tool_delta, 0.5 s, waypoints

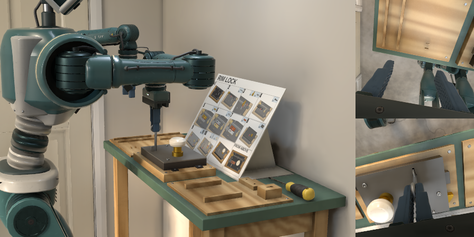R -70 359 1656, -1 100 1, -39 -1 92, 5. L -173 285 1890, 0 100 0, 38 0 -92, 66. Base. Camera 477, 0 20 98, 100 0 0

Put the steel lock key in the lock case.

R500500514500500500495 L500500500500500500500 B500500500
